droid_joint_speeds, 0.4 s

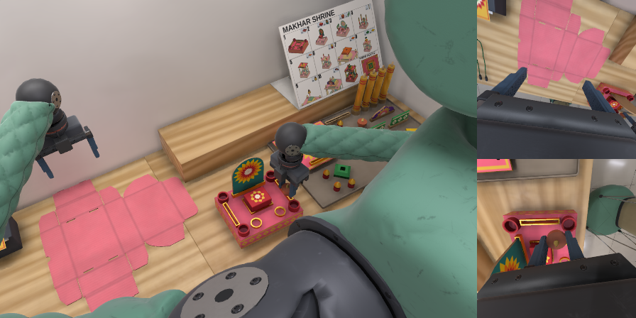R joints 17 42 -47 120 41 -96 139, 536 -195 121, 0 0 -100, -100 -10 0, 34. L joints 50 44 -51 96 63 -101 40, 809 303 318, 0 0 -100, 0 -100 0, 110. Torso joints 945. Base. Camera 7 294 1043, 57 -35 -74, -56 -83 -4

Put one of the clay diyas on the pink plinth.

[0.09, -0.37, -0.19, -0.07, -0.19, -0.19, 0.19, 0.78, 0.00, 0.00, 0.00, 0.00, 0.00, 0.00, 0.00, 0.00, 0.001, 0.000, 0.000, 0.000]
